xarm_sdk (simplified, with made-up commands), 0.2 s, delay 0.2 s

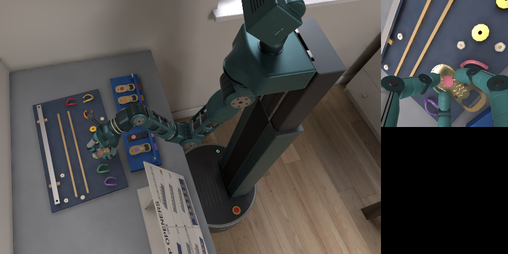R 559 -28 88, 42 7 -91, -89 -15 -42, 27, tips 0 -16 149, 22 13 152, -21 12 152. Base. Camera 419 488 1135, -19 -46 -87, -97 24 9
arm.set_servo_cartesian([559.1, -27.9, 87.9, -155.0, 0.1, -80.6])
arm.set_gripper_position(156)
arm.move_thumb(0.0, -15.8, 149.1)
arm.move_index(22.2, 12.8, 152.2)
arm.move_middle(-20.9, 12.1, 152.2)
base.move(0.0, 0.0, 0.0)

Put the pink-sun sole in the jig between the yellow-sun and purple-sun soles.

arm.set_servo_cartesian([477.2, -69.6, 85.3, -155.9, 0.6, -83.9])
arm.set_gripper_position(69)
arm.move_thumb(0.0, -16.0, 149.2)
arm.move_index(11.2, 5.8, 147.2)
arm.move_middle(-9.9, 5.0, 147.2)
